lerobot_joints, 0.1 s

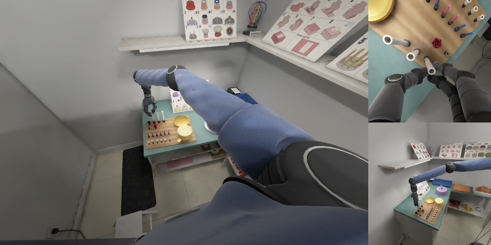R joints 84 8 -118 33 -70 26 10, 1013 -174 138, -8 7 -99, -32 94 9, 1, tips 0 -13 176, 15 16 179, -15 5 175. Torso joints 914. Base. Camera 131 -43 910, 60 -33 -73, -48 -88 0
{"j1.pos": 84.4, "j2.pos": 8.1, "j3.pos": -118.2, "j4.pos": 32.9, "j5.pos": -70.4, "j6.pos": 26.3, "j7.pos": 10.2, "grip.pos": 1, "thumb_x.pos": 0.0, "thumb_y.pos": -12.8, "thumb_z.pos": 176.0, "index_x.pos": 15.2, "index_y.pos": 16.2, "index_z.pos": 178.6, "middle_x.pos": -15.2, "middle_y.pos": 5.2, "middle_z.pos": 175.3, "t1.pos": 914.4, "forward.pos": 0.0, "left.pos": 0.0, "turn_left.pos": 0.0}

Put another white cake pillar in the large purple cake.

{"j1.pos": 85.5, "j2.pos": 9.2, "j3.pos": -117.3, "j4.pos": 35.2, "j5.pos": -71.1, "j6.pos": 25.4, "j7.pos": 10.9, "grip.pos": 0, "thumb_x.pos": 0.0, "thumb_y.pos": -5.7, "thumb_z.pos": 173.0, "index_x.pos": 15.2, "index_y.pos": 6.2, "index_z.pos": 175.4, "middle_x.pos": -15.2, "middle_y.pos": 4.8, "middle_z.pos": 175.1, "t1.pos": 914.5, "forward.pos": 0.0, "left.pos": 0.0, "turn_left.pos": 0.0}
